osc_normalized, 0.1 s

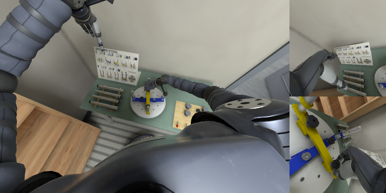R 533 -208 86, 37 -4 -93, 10 100 0, 15, tips 14 26 124, 16 68 126, 7 45 69, -10 40 63, -22 41 56. L 603 24 540, 0 0 -100, -100 0 0, 96, tips 15 12 123, 21 -106 124, 4 -106 125, -13 -107 122, -28 -104 102. Base. Head -20 62. Camera 111 -22 820, 44 -16 -88, -34 -94 0

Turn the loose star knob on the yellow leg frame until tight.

[0.000, 0.000, 0.000, 0.000, 0.000, 0.000, 0.57, 0.003, -0.010, 0.000, -0.001, 0.015, -0.001, 0.000, 0.000, 0.000, 0.000, 0.000, 0.000, 0.000, 0.000, 0.000, 0.000, 0.000, 0.000, 0.000, 0.000, 0.000, -1.00, 0.000, 0.000, 0.000, 0.000, 0.000, 0.000, 0.000, 0.000, 0.000, 0.000, 0.000, 0.000, 0.000, 0.000, 0.000, 0.000, 0.000, 0.000, 0.000, 0.000]
